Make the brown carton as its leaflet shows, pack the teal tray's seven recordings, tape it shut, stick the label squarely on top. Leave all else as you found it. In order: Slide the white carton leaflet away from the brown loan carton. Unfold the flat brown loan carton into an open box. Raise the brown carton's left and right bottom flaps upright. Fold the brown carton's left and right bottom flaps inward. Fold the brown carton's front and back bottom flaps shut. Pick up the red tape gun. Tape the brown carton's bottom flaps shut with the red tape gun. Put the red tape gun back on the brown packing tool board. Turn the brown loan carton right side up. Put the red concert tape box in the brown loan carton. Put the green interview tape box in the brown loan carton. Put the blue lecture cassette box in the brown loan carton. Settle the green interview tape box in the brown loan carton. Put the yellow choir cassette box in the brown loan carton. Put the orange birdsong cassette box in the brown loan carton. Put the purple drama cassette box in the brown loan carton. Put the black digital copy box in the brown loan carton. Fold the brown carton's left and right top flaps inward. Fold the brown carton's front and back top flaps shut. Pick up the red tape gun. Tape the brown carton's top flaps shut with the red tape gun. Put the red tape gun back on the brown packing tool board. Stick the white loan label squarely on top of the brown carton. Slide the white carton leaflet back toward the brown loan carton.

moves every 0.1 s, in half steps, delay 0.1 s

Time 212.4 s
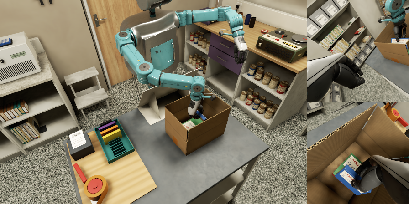C544 R553712436550582529429557459012t515534624i521561625m505562625e480650459 L615663496502600492474509596006t515464624i521443625m504443625e615629595

R500550500t501510497i500493498m500496498
R495528497t500503499i500498499m500499499
R490514495t500499500i500501500m500501500
R488508493t500499500i500501500m500501500
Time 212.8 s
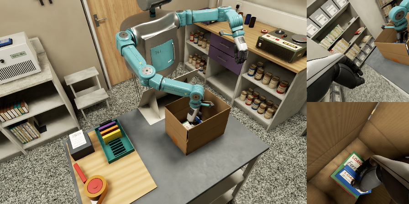C544 R553723435550582529429557459013t516534624i521562625m505562625e482656462 L615663496502600492474509596006t515464624i521443625m504443625e615629595

R487510491
R485512492i500501500m500501500
R485514492t500498500i500502500m500502500
R487518491t500491500i500507500m500508500
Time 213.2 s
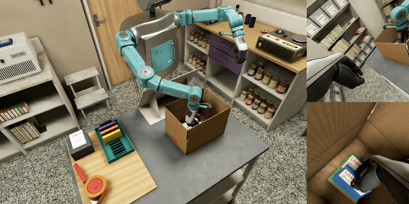C544 R550725434550582529429557459017t515532624i521564626m505564625e479657461 L615663496502600491474509596006t515464624i521443625m504443625e615629595

R489520491t500495500i500503500m500504500
R490522495t500492500i500506500m500506500
R493520496t500497500i500502500m500501500
R490512495t500496500i500504500m500502500
